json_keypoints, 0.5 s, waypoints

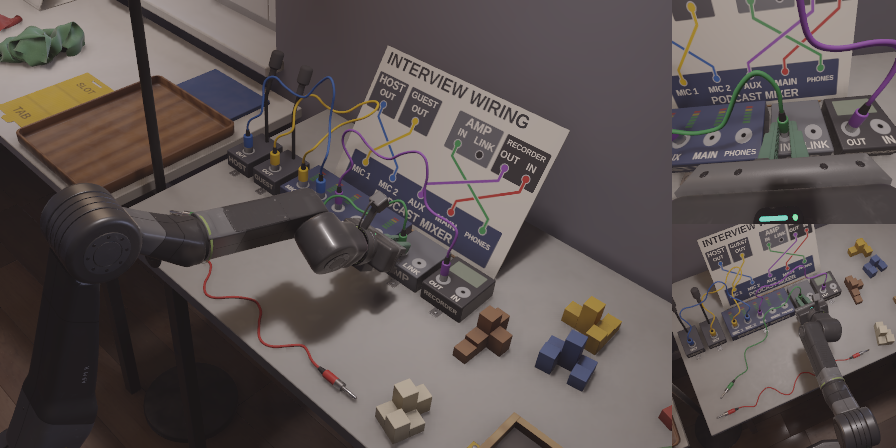R 742 -129 62, 86 0 -52, 0 -100 -1, 14. Base. Camera -89 -744 974, 56 52 -65, 70 -71 4
{"arm": {"points": [639.3, -128.8, 124.4, 742.0, -111.8, 62.4, 742.0, -145.4, 62.1]}, "base": [0.0, 0.0, 0.000]}

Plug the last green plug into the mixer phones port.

{"arm": {"points": [633.8, -127.8, 130.7, 736.5, -104.7, 68.1, 736.3, -152.3, 68.4]}, "base": [-0.1, 0.2, 0.000]}
